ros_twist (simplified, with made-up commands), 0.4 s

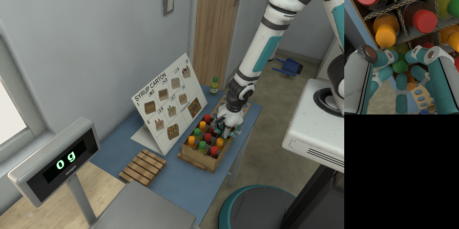R 377 95 121, 10 -7 -99, 31 -95 9, 28, tips 0 -22 146, 21 -7 147, 13 18 147, -13 17 146, -21 -7 146. Base. Camera 201 803 870, 38 -62 -69, -85 -53 1

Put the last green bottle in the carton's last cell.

twist: {linear: {x: 0.041, y: -0.072, z: 0.063}, angular: {x: 0.00, y: 0.05, z: 0.25}}
gripper: {position: 0.032}
thumb: {thumb_x: 0.000, thumb_y: -0.004, thumb_z: -0.001}
index: {index_x: 0.006, index_y: -0.002, index_z: 0.000}
middle: {middle_x: 0.003, middle_y: 0.006, middle_z: 0.000}
ring: {ring_x: -0.003, ring_y: 0.006, ring_z: 0.003}
little: {little_x: -0.005, little_y: -0.003, little_z: 0.000}
cmd_vel: {linear: {x: 0.000, y: 0.000}, angular: {z: 0.000}}
